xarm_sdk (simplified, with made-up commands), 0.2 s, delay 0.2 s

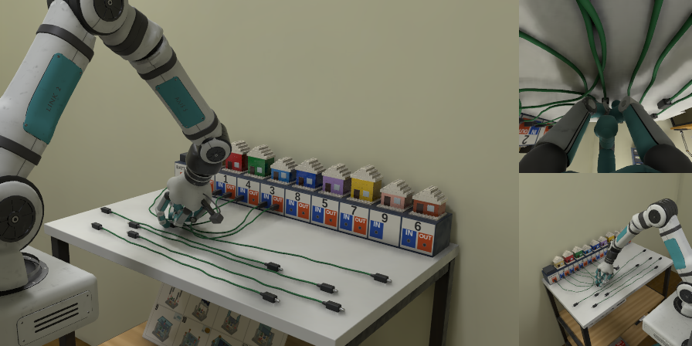R 567 147 13, 5 53 -85, -52 74 43, 22, tips 0 14 125, -14 8 108, 11 15 146, 15 -19 82, -17 -5 146. Base. Camera -357 -831 504, 76 60 -27, 62 -78 2
arm.set_servo_cartesian([566.7, 147.4, 13.3, 153.2, 18.2, -153.9])
arm.set_gripper_position(116)
arm.move_thumb(0.0, 13.5, 125.1)
arm.move_index(-13.7, 8.5, 107.9)
arm.move_middle(10.5, 14.8, 146.1)
arm.move_ring(15.4, -19.2, 81.6)
arm.move_little(-17.4, -5.5, 146.4)
base.move(0.0, 0.0, 0.0)

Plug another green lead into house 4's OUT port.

arm.set_servo_cartesian([566.6, 147.5, 13.2, 153.2, 18.2, -153.8])
arm.set_gripper_position(118)
arm.move_thumb(0.0, 27.5, 101.2)
arm.move_index(-20.1, 6.6, 93.7)
arm.move_middle(-5.3, -7.2, 128.6)
arm.move_ring(12.7, -17.1, 92.6)
arm.move_little(7.9, 3.3, 129.1)
